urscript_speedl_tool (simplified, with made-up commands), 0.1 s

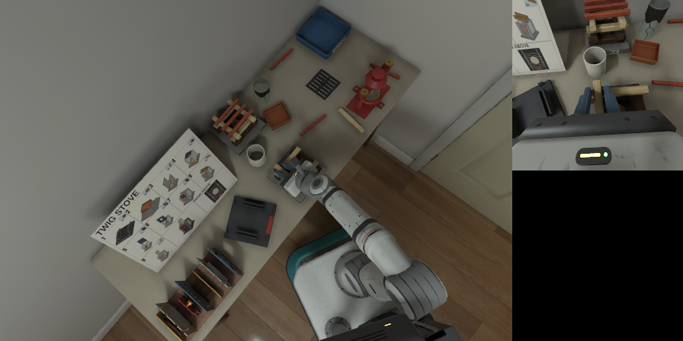R -23 1236 346, -55 69 47, 65 0 76, 24. Camera 1340, -8 96 27, 100 9 0

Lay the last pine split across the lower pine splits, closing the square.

speedl(in_tool([0.035, 0.000, -0.034, 0.00, 0.00, 0.00]), a=5)
rq_move(200)
